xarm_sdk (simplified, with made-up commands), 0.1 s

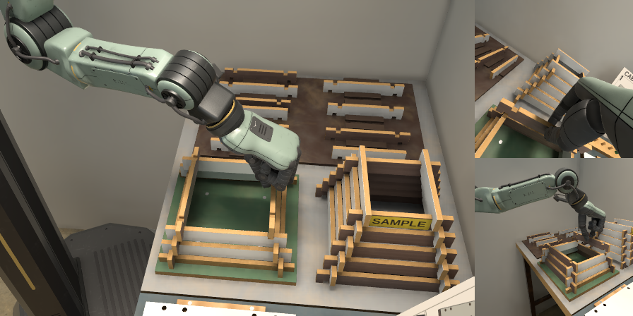R 407 -332 139, 4 -2 -100, 85 -53 4, 0, tips 19 45 148, 22 68 150, 8 54 76, -13 51 67. Base. Camera 160 -864 818, 22 65 -73, 94 -34 -2
arm.set_servo_cartesian([406.6, -332.0, 138.7, 177.5, -0.5, 58.1])
arm.set_gripper_position(0)
arm.move_thumb(19.5, 45.3, 148.4)
arm.move_index(21.8, 68.1, 150.2)
arm.move_middle(8.5, 54.2, 76.2)
arm.move_ring(-13.5, 51.5, 67.4)
base.move(0.0, 0.0, 0.0)

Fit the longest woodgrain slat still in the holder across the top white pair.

arm.set_servo_cartesian([407.4, -333.3, 131.6, 177.7, 0.2, 57.1])
arm.move_thumb(20.2, 55.4, 145.1)
arm.move_index(23.5, 57.9, 146.7)
arm.move_middle(8.4, 53.3, 76.8)
arm.move_ring(-13.4, 50.6, 67.9)
